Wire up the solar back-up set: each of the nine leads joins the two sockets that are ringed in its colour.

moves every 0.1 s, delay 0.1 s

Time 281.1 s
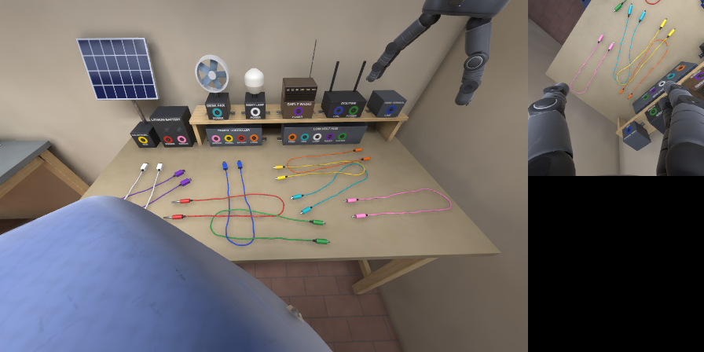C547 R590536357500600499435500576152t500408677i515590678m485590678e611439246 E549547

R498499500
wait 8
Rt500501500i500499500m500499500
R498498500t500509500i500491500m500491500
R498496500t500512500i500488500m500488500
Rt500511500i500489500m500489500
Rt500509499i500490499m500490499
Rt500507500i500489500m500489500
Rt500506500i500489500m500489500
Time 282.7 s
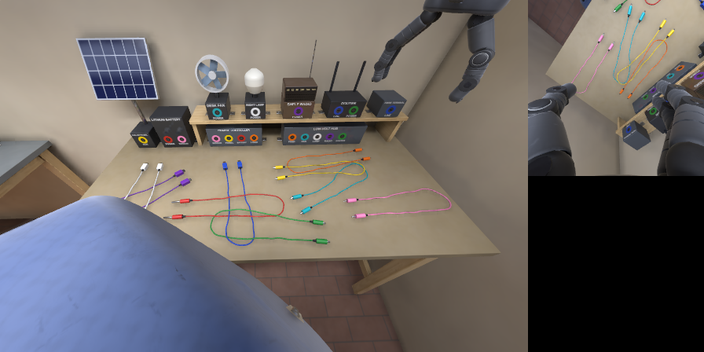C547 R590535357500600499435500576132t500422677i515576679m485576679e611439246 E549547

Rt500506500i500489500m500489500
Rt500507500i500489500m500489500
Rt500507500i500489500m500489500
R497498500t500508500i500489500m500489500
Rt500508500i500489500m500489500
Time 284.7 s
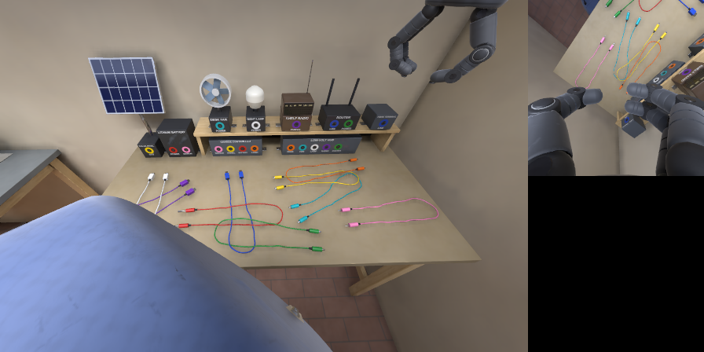C547 R590533357500600499435500576033t500469661i515524659m485524659e609438246 E549547

R498480500t500501499e500481502
R498480500i500501500m500501500e501482502
R498479500e501482502
R498480500e501482502
R498479500e501481502
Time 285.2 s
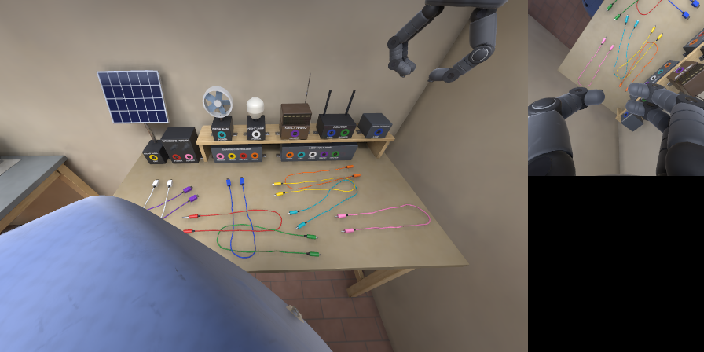C547 R590533357500600499435500576033t500471659i515527660m485527660e609438246 E549547

R498479500e501481502
R498479500e501481502
R498480500e501481503
R498478500e500481502
R498479500e501482502
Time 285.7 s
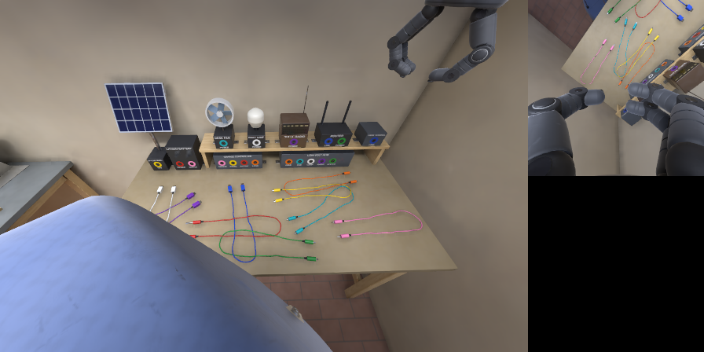C547 R590533357500600499435500576033t500471659i515527660m485527660e609437246 E549547

R498479500e501482502
R498480500e501482503
R498482500e502483503
R498486500e504484503
R498492500e503490503
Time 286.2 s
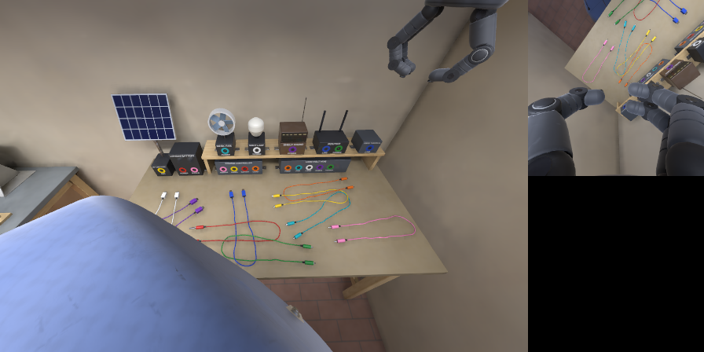C547 R590534357500600499435500576033t500471659i515527660m485527660e609438246 E549547

R498496501
hold
hold
hold
hold
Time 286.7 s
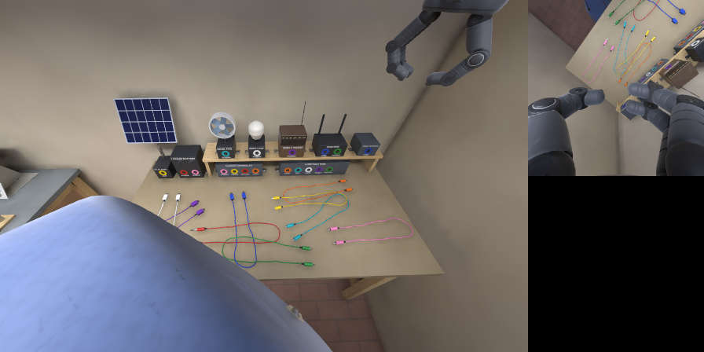C547 R590535357500600499435500576033t500471659i515527660m485527660e610439246 E549547

R498499500 B499500501
B497502507
B492504517
B487506527
B482508537
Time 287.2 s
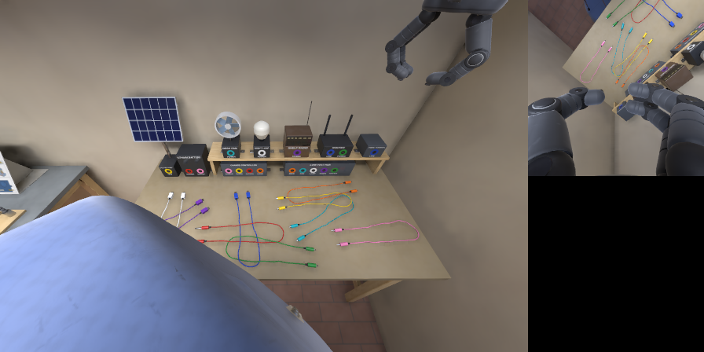C547 R589535357499600499435500576033t500471659i515527660m485527660e609439246 E549547

B478510547
B474512555
B470513562
B467514568
B464515574
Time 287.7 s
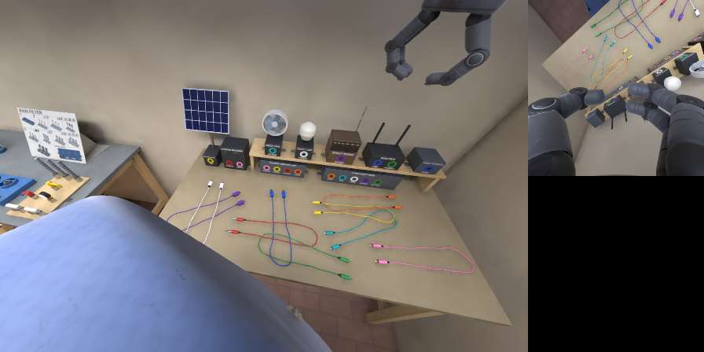C547 R589535357500600499435500576033t500471659i515527660m485527660e609439246 E549547

B462516577
B462517579
B462517580
B462516579
B463515576
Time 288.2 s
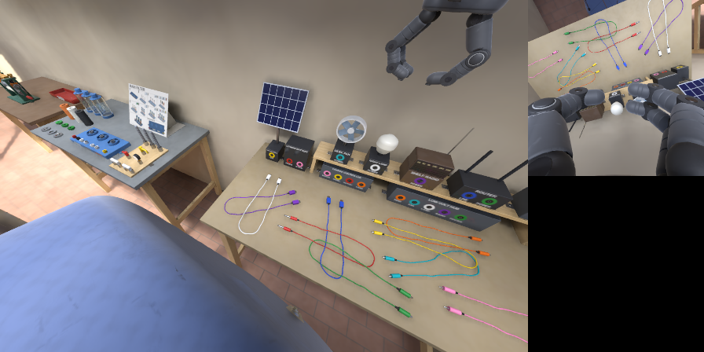C547 R589535357500600499435501576033t500471659i515527660m485527660e613439242 E549547

B465515572
B468514567
B471513560
B474511552
B479509543
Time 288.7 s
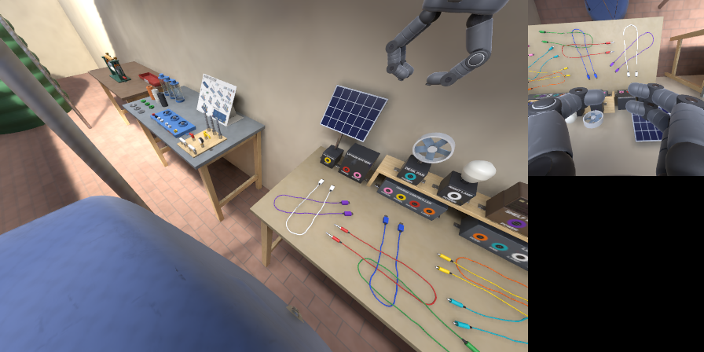C547 R590535357500600499435501576033t500471659i515527660m485527660e612439244 E549547

B484508534
B489506524
B494503513
hold
hold
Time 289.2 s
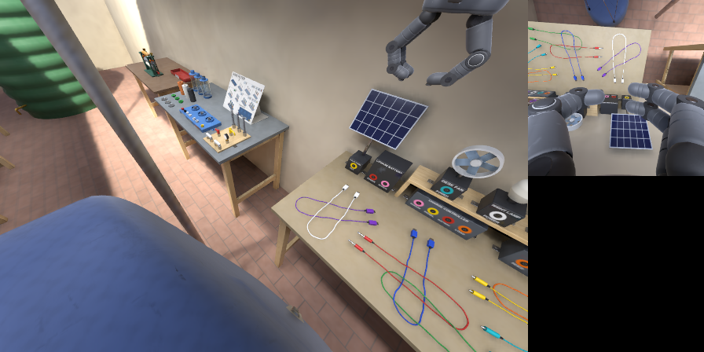C547 R590535357500600499435501576033t500471659i515527660m485527660e611439246 E549547

hold
hold
hold
hold
hold
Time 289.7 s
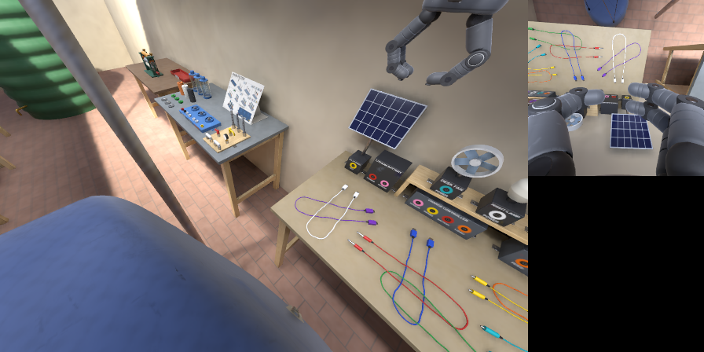C547 R590535357500600499435500576033t500471659i515527660m485527660e610439246 E549547

hold
E499500
E486500
E461501
E428502
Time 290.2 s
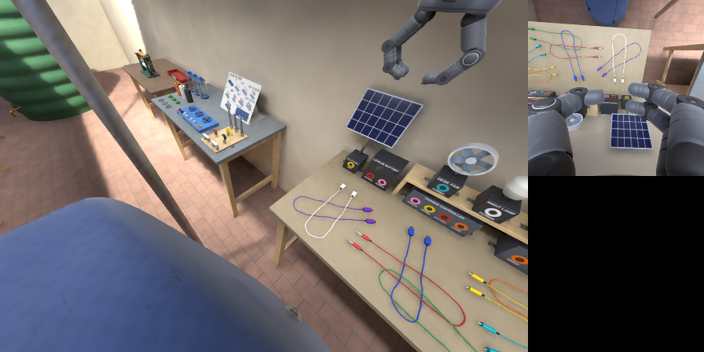C547 R586535360500600499433500574033t500471659i515527660m485527660e609439249 E547547

E396503
E372504
E358505
E357505
E369504
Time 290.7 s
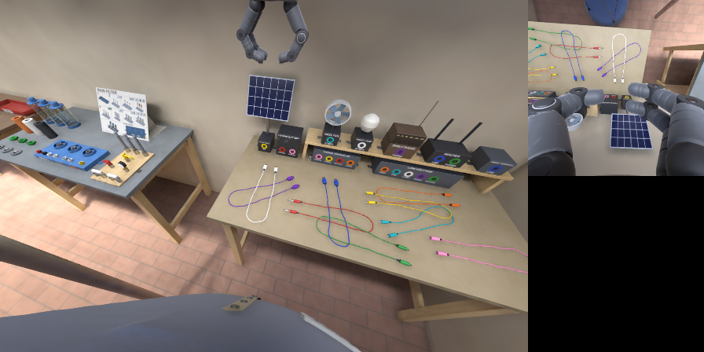C548 R510535383500600499405500530033t500471659i515527660m485527660e586438300 E517548

E393503
E426502
hold
hold
hold
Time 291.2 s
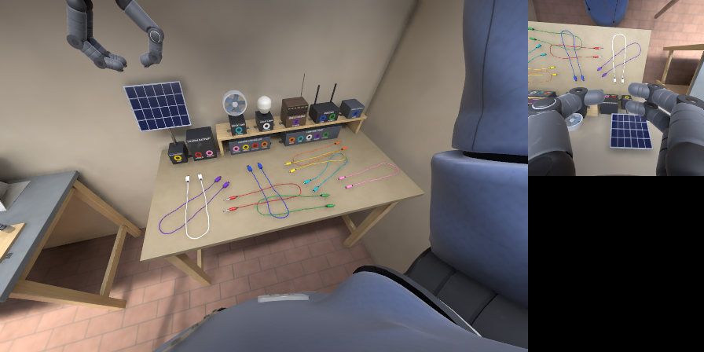C549 R430534364500600500403500476033t500471659i515527660m485527660e539438333 E486549

hold
hold
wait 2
R508505502500501500500t500502500i500499500m500499500
R518511508500502500500t500505498i500496499m500496499
R528516513501503500500t500502499i500498499m500498499
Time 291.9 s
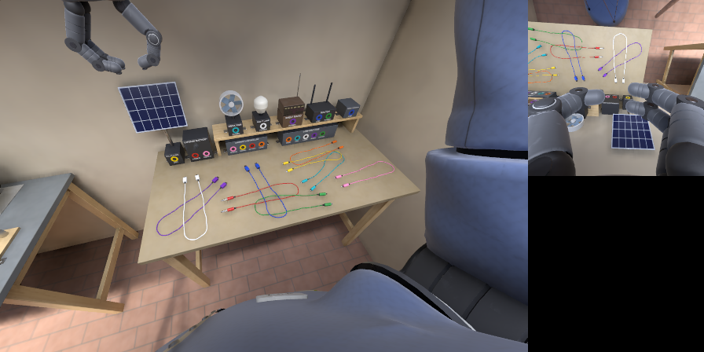C549 R430535364501600500403500475033t500472659i515527660m485527660e540438334 E485549

R535520516501505500500t500506498i500495498m500495498e532510517
R542525518501506501500t500499501i500500501m500500501e538513519
R545527521501507500500i500501501m500501501e541515520
R547528522501508500500e541517520
R547529522501509500500e542517518
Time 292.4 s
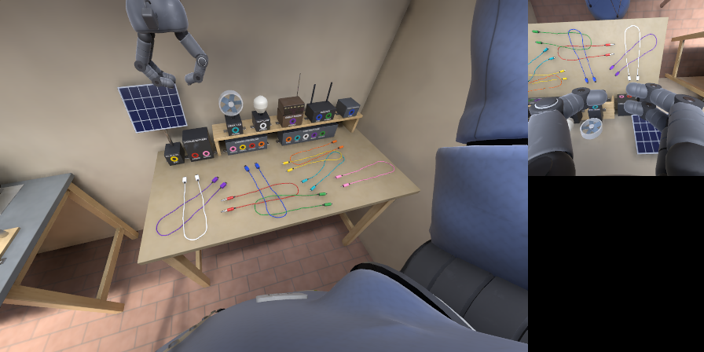C549 R453549375499600501401500486027t500475658i515524660m485524660e558444343 E485549

R548530522501510500500e542519516
R547529522502510500500e541519513
R548529522502510500500e540520512
R548529522502511500500e540520510
R549529523502512500500e539521509
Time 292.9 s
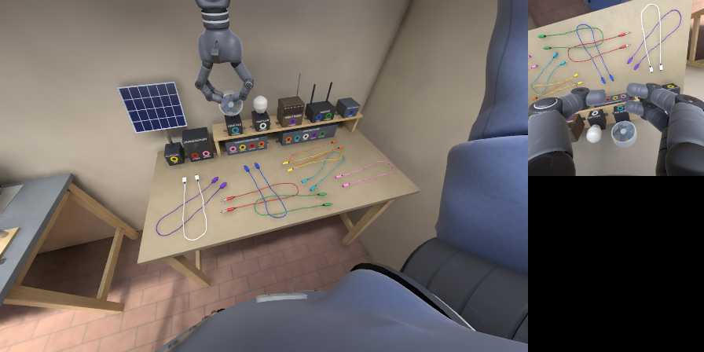C549 R480566388499600503400498505029t500474658i515525660m485525660e582454351 E485549

R548529523502512500500e538522508
R548529522502512500500e536522506
R548529522502512499500e535523505
R548528522503512499500e534523504
R548529522503512499500e534524503
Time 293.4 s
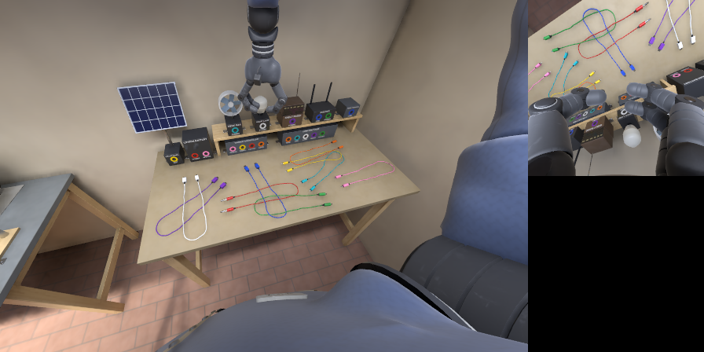C549 R507583401499600507404498528029t500474658i515525660m485525660e603466354 E485549

R548529522502513500500e533524502
R549529523502513499500e531524501
R548528523503513499500e529524500
R548530523503513499500e528525500
R548529523503512499500e530531501
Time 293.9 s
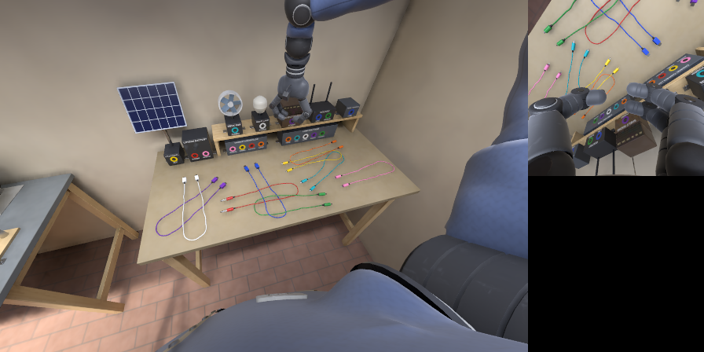C549 R531598413502600509412497548029t500474658i515525660m485525660e620478354 E485549

R548529523502512499500e533540503
R548529522502513499500
R548529523502513499500
R548528521503511498500e521524497
R548528519503511498500
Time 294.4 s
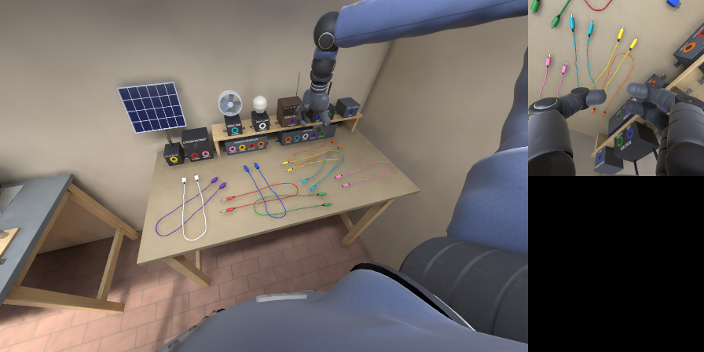C549 R558615426505599511426496567029t500474658i515525660m485525660e636496354 E485549

R548527518502511499500e524535497
R548527516502510499500
R550528514502510498500
R550528513502510498500
R549528513502509499500e515521494
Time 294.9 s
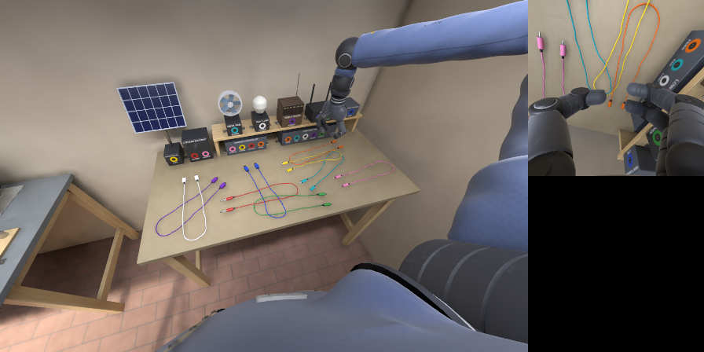C549 R588634437510599512443495582029t500474658i515525660m485525660e648511351 E485549

R549530515502508499500e511519496
R545532520502508499500e505521502
R539533525502507499500e497520509
R531532526502505499500
R523530524502504499500
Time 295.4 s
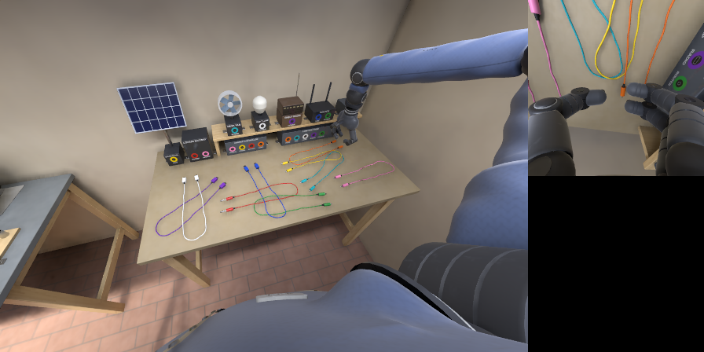C549 R613652448513598512455495589029t500474658i515525660m485525660e652521351 E485549

R514524518
R508518514501501499500e494524510
R503509508
R501502502
hold
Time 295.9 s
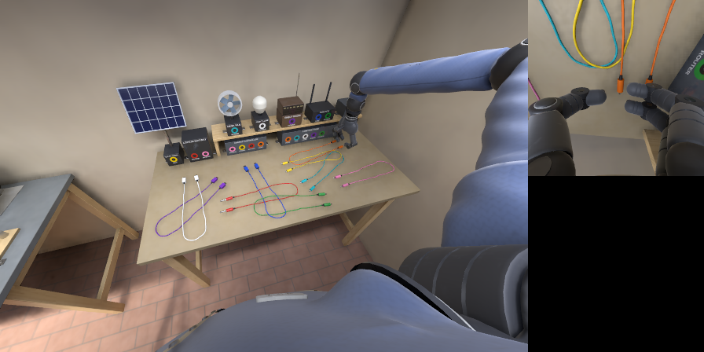C549 R620664456514598512458495591029t500474658i515525660m485525660e649530355 E485549

hold
hold
hold
hold
R498498500
hold
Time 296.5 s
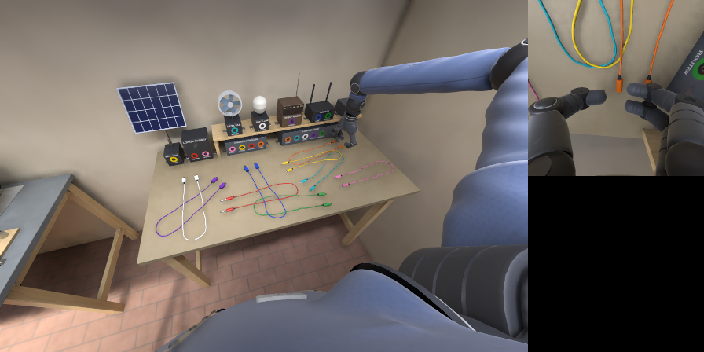C549 R619663456514598513458494591029t500474658i515525660m485525660e649530355 E485549

hold
hold
R498505501501497500500t500505500i500495500m500495500e500512502
R497513503501494500500e500520503
R498518502500495500500i500495500m500495500e500524503
R498518502500497500500t500505498i500496498m500496498e500527503
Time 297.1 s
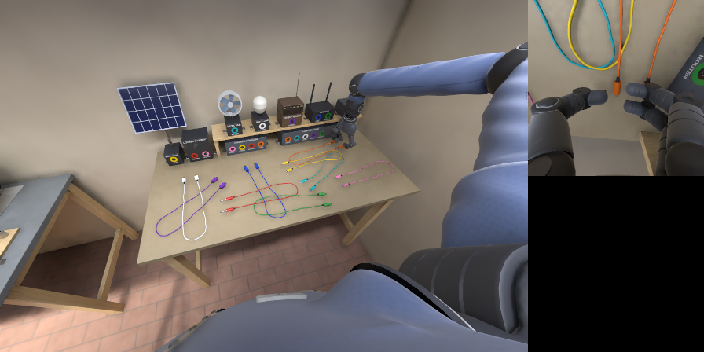C549 R619666457514598514454494589022t500477658i515522660m485522660e649534356 E485549

R499516500t500501500i500499500m500499500e501524501
R500513498t500503498i500496498m500496498e501523501
R500508498t500508496i500491497m500491497
R500505498t500499501i500500501m500500501
Ri500503502m500503502
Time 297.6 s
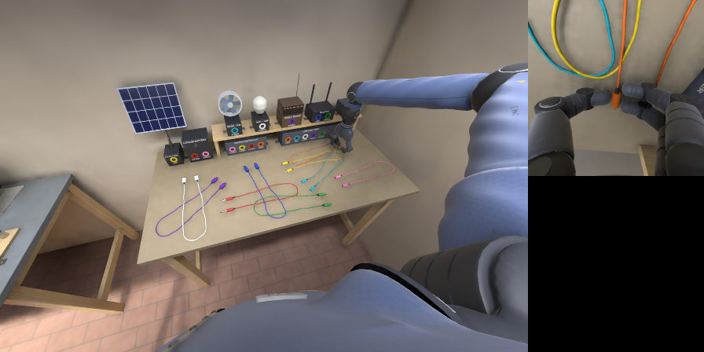C549 R618675458513598514452494588015t500481657i515518659m485518659e650545356 E485549

Rt500494503m500505502
Rt500497501i500505502
R499499499i500504502
Ri500504502
Rt500506501i500498502m500495500
Ri500497501
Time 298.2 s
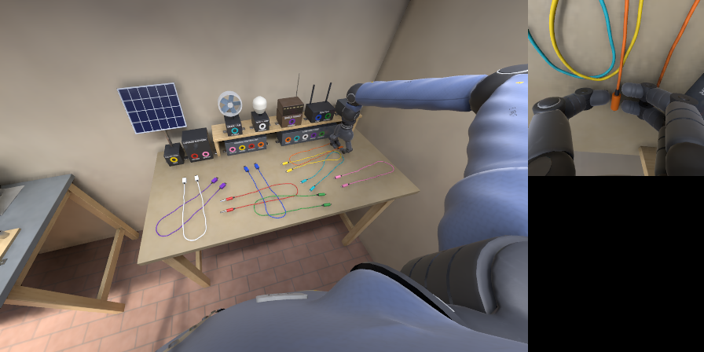C549 R618676458513598514452494588017t500479658i515518659m485520660e650545356 E485549

Rt500505500i500496501m500495500
Rt500503500i500496501m500496500
Rt500501498i500499500m500498499
Rt500502498i500499500m500498499
Rt500503498i500499500m500497499
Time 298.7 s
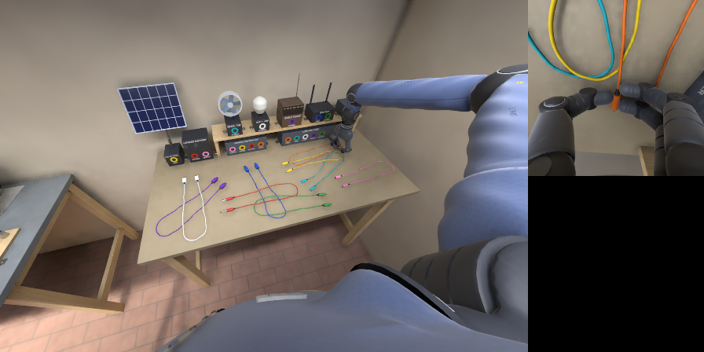C549 R618676458513598514452494588007t500485659i515514659m485514660e650545356 E485549

hold
hold
hold
Ri500498500
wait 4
R501500497
hold
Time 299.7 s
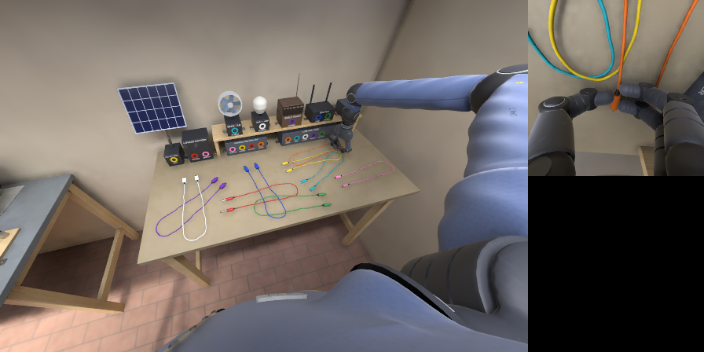C549 R618676458513598514452494588006t500485658i515514659m485514660e650545356 E485549

hold
hold
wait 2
R499493497
R497485495
R494474491500499500500
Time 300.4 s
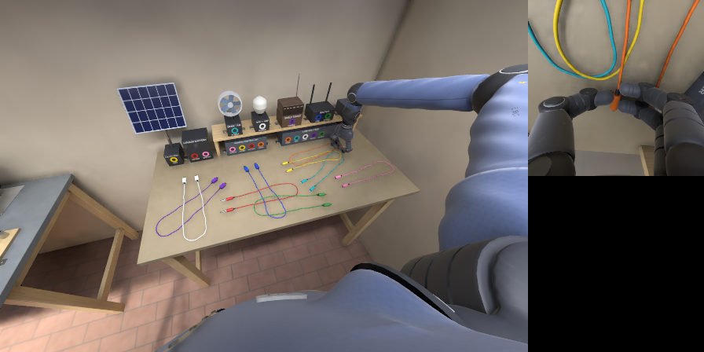C549 R618676457513598514452494588006t500485658i515514659m485514660e651545356 E485549

R490466486500497500500t500504498i500497499m500497498
R483462480500490500500m500496498e510486490
R474463478499482500500t500505498e509485490
R461470478499474499500i500496499m500495498e505486493
R450480479499467499500t500506497i500496498e499489499
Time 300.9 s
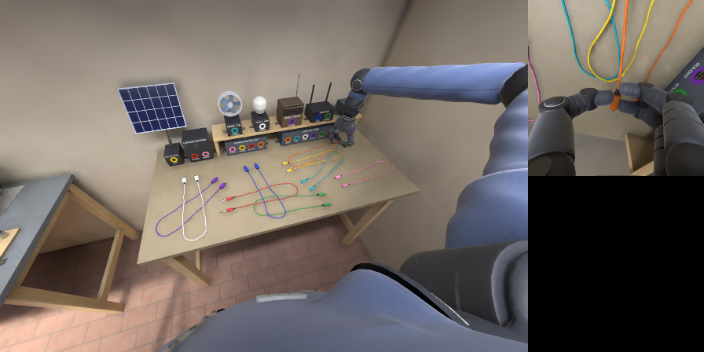C549 R611659450511598516439493579006t500485658i515514660m485514660e657538349 E485549

R440489485499462499500i500495498
R436495492499459499500t500507496m500494497
R434498493499458499500i500495497m500493497e479495519
R436498493499459500500e476493520
R437499491499462500500t500508495i500494497m500492496e475494520
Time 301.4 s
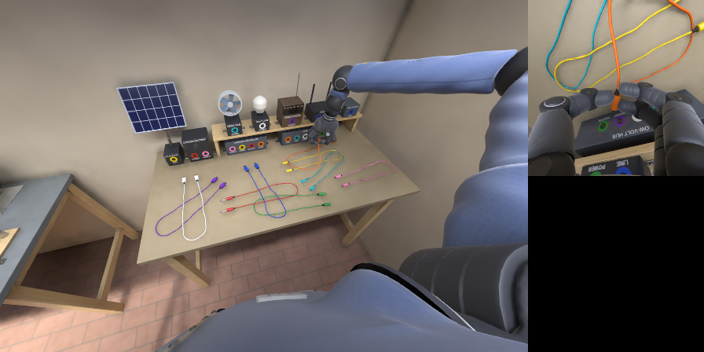C549 R576653443499598519401496513005t500486658i515513660m485514660e651532353 E485549

R441503489500467500500
R450511492500474500500
R460520497500481500500t500510495i500493497m500491496
R475526508500490501500
R487529516500497501500e479516516
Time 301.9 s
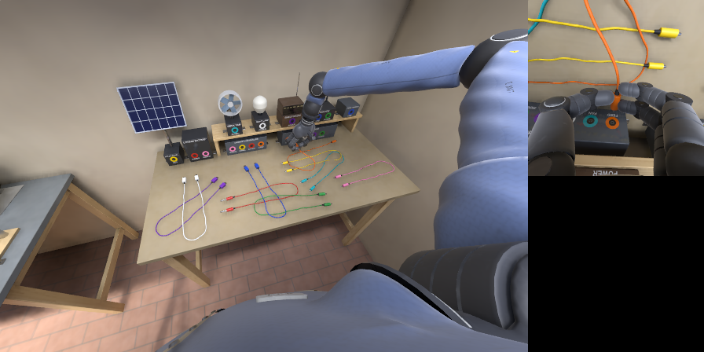C549 R549659440491598516407497463005t500486659i515513660m485514660e638532365 E485549

R494519521t500511494i500492496m500489495e481509513
R494506520t500512493i500491495m500489494
R496499512
Rt500513492i500490495m500488494
hold
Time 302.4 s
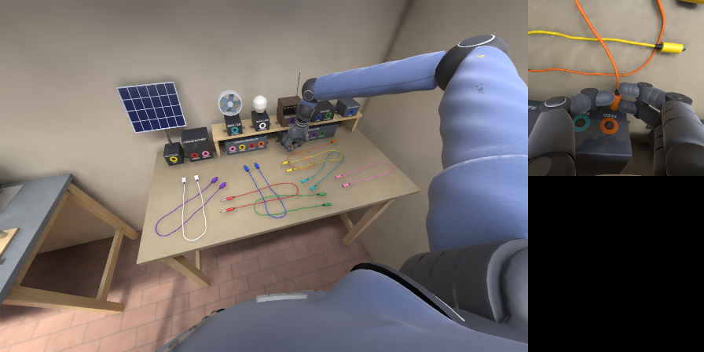C549 R546667449490598515407496463004t500486659i515512660m485514661e629535370 E485549

Rt500514491m500487493
Ri500490494
Rt500515491i500489494m500486493
hold
R500498498
Rt500516489i500488493m500485491
hold
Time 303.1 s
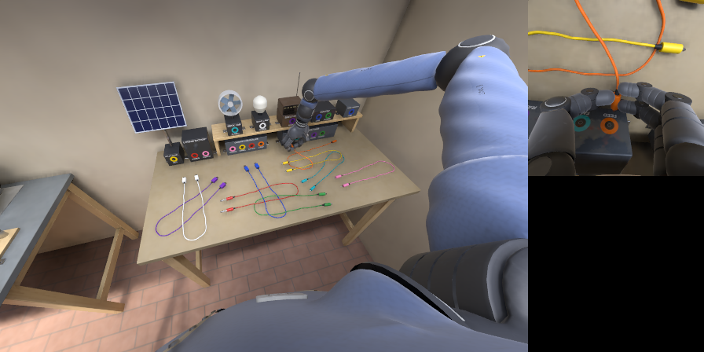C549 R546667449490598515407496463004t500487659i515512660m485514661e629535370 E485549

hold
R498497506500502500500t500517488i500487493m500484491
R496496514500504500500
R494496517t500518487i500486492m500483490
R495497516
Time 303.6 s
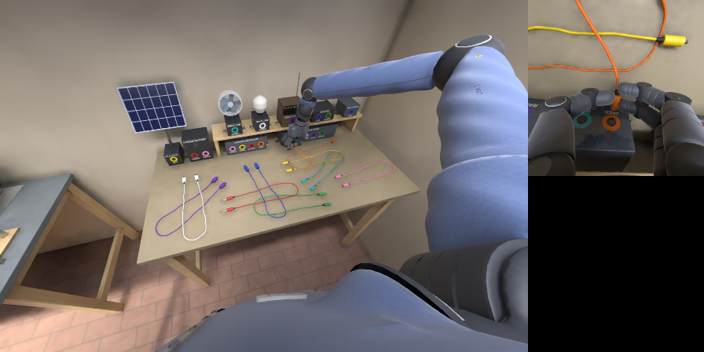C549 R545666452490598516406496466004t500487659i515512660m485514661e627536372 E485549

R496498512501501499500
R497498507
R498498504
R498498505
R497498506t500520486i500485491m500481489
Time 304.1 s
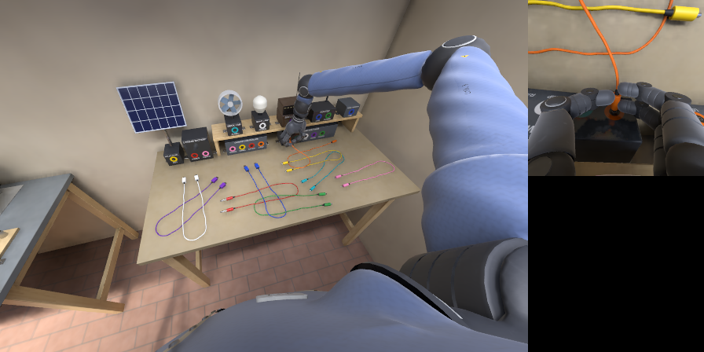C549 R544666458491598516406497467004t500487659i515511660m485514661e623536374 E485549

R496498508t500521485i500484490
R496498509m500480488
R496497510t500522484i500484490
Rm500479488
Ri500483490
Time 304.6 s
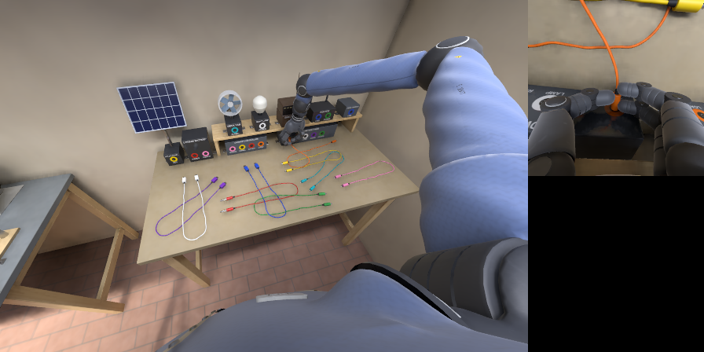C549 R543666461492598516406497467003t500487659i515511659m485514661e620537376 E485549

Rt500523483m500479487
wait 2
R498498505t500515488i500490493m500486491
R499498503t500500496i500503499m500500497
R499498502t500488501i500513501m500510499
R499498500500500501500t500485502i500514502m500512500
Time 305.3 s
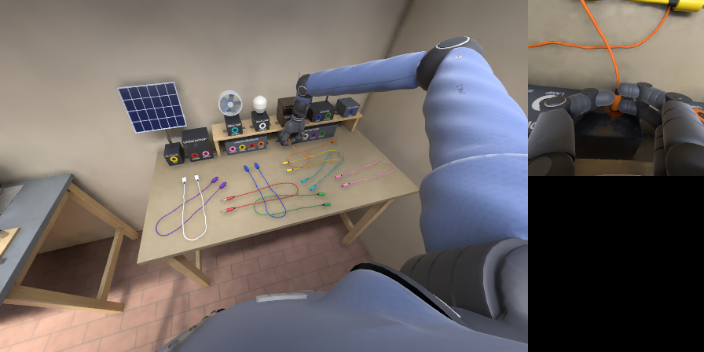C549 R543666461491598516406497467005t500486658i515513658m485515660e620537376 E485549

R500498497t500486502i500513502m500512501
R501498495t500494500i500506501m500506501e500499500
Rt500500499i500501500m500501500
R500496497
R501489495
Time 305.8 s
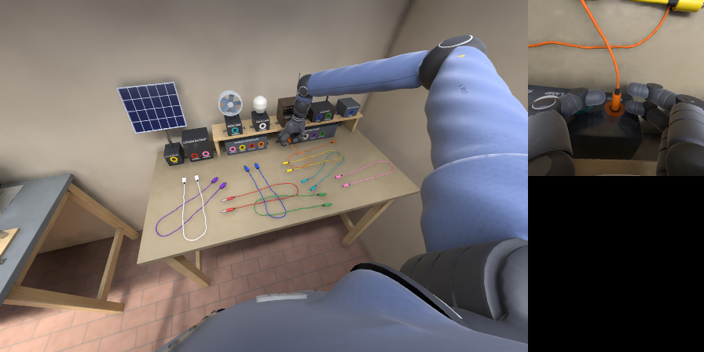C549 R544666460491598516406496467031t500473659i515526660m485526660e621536375 E485549

R502480490
R505475479
R509476468
R517479461500499499500e531490480
R527483461e534493477
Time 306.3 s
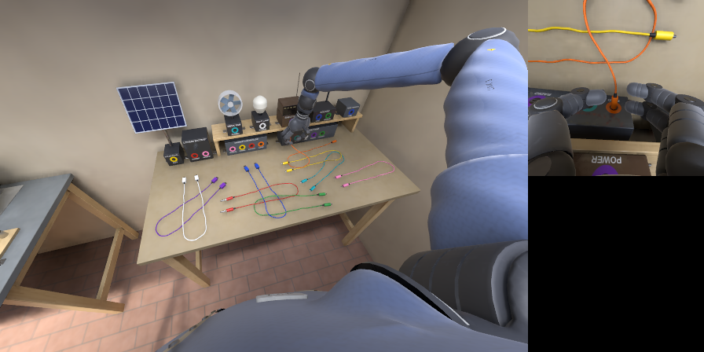C549 R546657452491598516406497467029t500474659i515525660m485525660e630532369 E485549

R541489476499498499500e536498475
R552495496499497499500e532502477
R556500511e523505483
R556502519499498499500e516506488
R554503521499497499500e511504491
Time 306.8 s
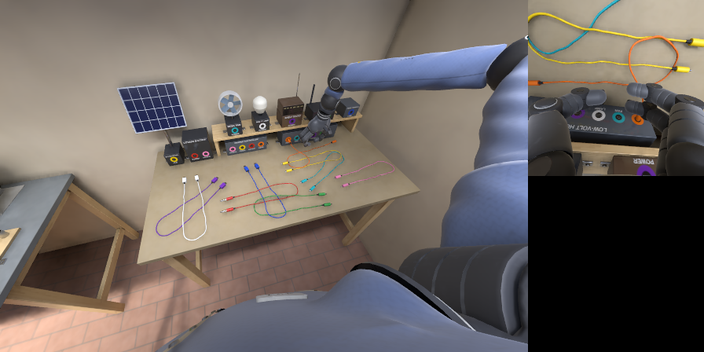C549 R572653446491598516407498463029t500474659i515525660m485525660e647530357 E485549

R553502521500497499500
R554501521500498499500
R554502521500498498500
R551504522e503517500
R546506523501499499500e499515503
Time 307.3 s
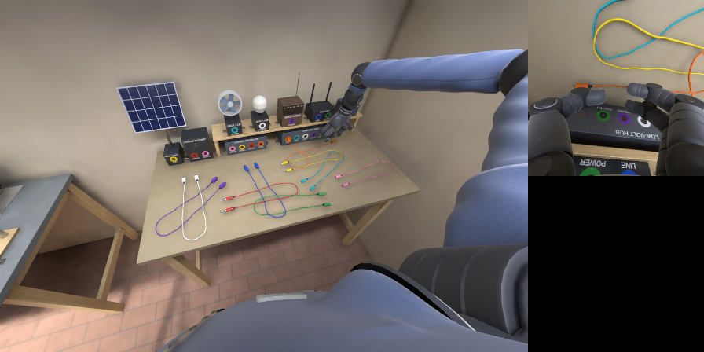C549 R599655457492599514409498459029t500474659i515525660m485525660e653532352 E485549

R537511522501499499500
R524513523
R510513520
R499512515
R497506507
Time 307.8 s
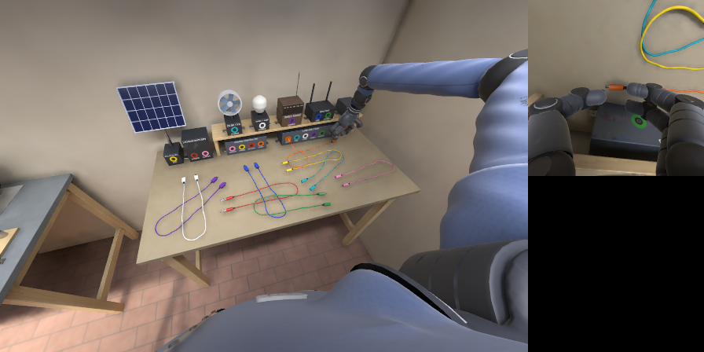C549 R616662470492599514410499457029t500474659i515525660m485525660e649538356 E485549

R498500501
hold
hold
hold
hold
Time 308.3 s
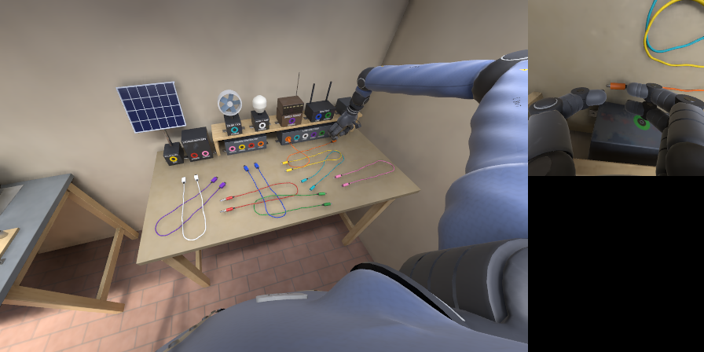C549 R616664471492599515410499457029t500474659i515525660m485525660e647539358 E485549

R498498499
hold
hold
hold
R503502503
R507507507
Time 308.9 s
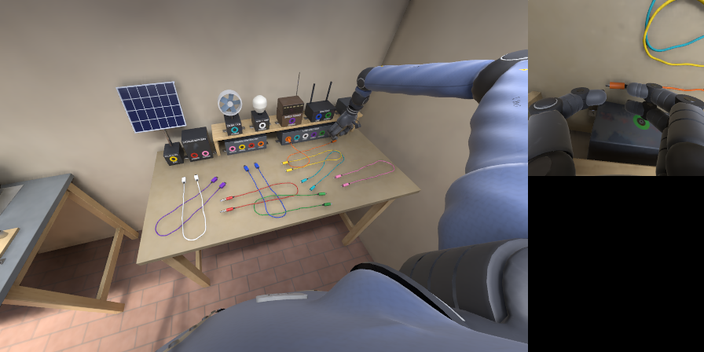C549 R616664471492599515410499457029t500474659i515525660m485525660e647539358 E485549

R508512508
R506514506
R503514503
R501511501
R500509499
